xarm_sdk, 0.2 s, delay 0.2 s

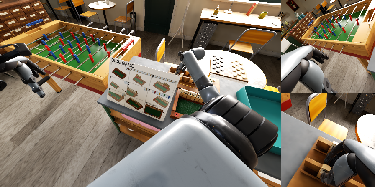R 459 -635 62, 6 38 -92, 50 -81 -30, 21, tips 17 27 123, 25 66 124, 6 64 125, -13 40 67. L 516 123 354, 0 0 -100, -100 0 0, 96, tips 17 13 122, 29 -106 123, 6 -107 125, -18 -107 121. Base. Head -34 54. Camera 111 -41 624, 49 -33 -81, -56 -83 0
right.set_servo_cartesian([458.8, -635.0, 62.3, -162.1, -14.0, 27.2])
right.set_gripper_position(189)
right.move_thumb(16.9, 26.9, 123.3)
right.move_index(25.2, 65.8, 124.3)
right.move_middle(5.6, 63.6, 124.8)
right.move_ring(-13.1, 40.2, 66.6)
left.set_servo_cartesian([516.4, 123.0, 353.9, 180.0, 0.0, -90.0])
left.set_gripper_position(850)
left.move_thumb(16.9, 12.7, 122.0)
left.move_index(29.1, -106.0, 123.5)
left.move_middle(5.6, -106.9, 124.6)
left.move_ring(-18.0, -107.0, 121.0)
base.move(0.0, 0.0, 0.0)
head.move(-34.0, 54.0)

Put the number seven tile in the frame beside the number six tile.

right.set_servo_cartesian([459.3, -633.5, 61.0, -162.1, -14.0, 27.2])
right.set_gripper_position(89)
right.move_thumb(16.9, 32.7, 123.4)
right.move_index(25.0, 59.7, 124.3)
right.move_middle(5.6, 57.6, 124.8)
right.move_ring(-13.1, 40.7, 66.5)
left.set_servo_cartesian([516.3, 123.1, 353.9, 180.0, 0.0, -90.0])
base.move(0.0, -0.1, 0.0)
